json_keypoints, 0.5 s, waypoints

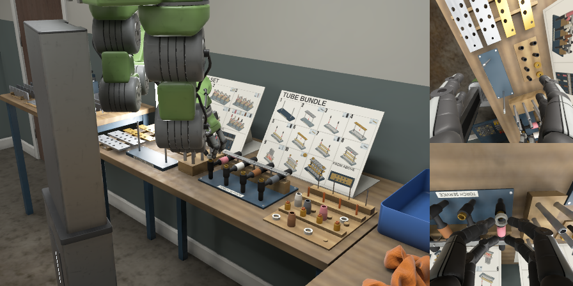R 405 254 962, 28 9 -96, -28 96 0, 20, tips 18 -18 147, 18 18 147, -18 13 145, -18 -13 145. L 302 589 1068, 0 0 -100, 100 -9 0, 126, tips 18 74 147, 18 -74 147, -18 -74 147, -18 74 147. Base. Camera -263 -995 1529, 44 82 -35, 88 -48 0
{"right": {"points": [370.8, 243.5, 1076.5, 410.3, 234.5, 961.8, 398.8, 272.9, 961.9], "thumb": [18.4, -17.8, 146.6], "index": [18.4, 18.4, 146.5], "middle": [-18.4, 12.5, 145.1], "ring": [-18.4, -12.6, 145.1]}, "left": {"points": [301.7, 588.4, 1188.3, 374.4, 582.0, 1068.3, 228.9, 595.1, 1068.4], "thumb": [18.4, 74.0, 146.6], "index": [18.4, -74.1, 146.5], "middle": [-18.4, -74.1, 146.5], "ring": [-18.4, 74.1, 146.5]}, "base": [0.0, 0.0, 0.000]}

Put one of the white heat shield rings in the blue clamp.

{"right": {"points": [371.3, 242.2, 1063.1, 408.7, 240.3, 948.4, 401.5, 264.6, 948.5], "thumb": [18.4, -14.3, 145.6], "index": [18.4, 13.1, 145.4], "middle": [-18.4, 12.4, 145.1], "ring": [-18.4, -12.4, 145.1]}, "base": [0.1, 0.0, 0.000]}
